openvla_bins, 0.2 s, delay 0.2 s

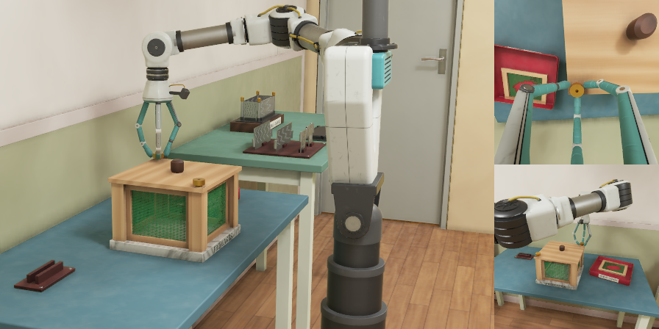R -242 -30 2095, -1 97 22, -79 13 -60, 31, tips 0 -22 199, 19 13 200, -18 12 200. Base. Camera 1407, 2 -97 -22

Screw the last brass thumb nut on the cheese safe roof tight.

128 128 128 129 48 109 54 128 127 128 128 128 128 128 128 128 128 128 128
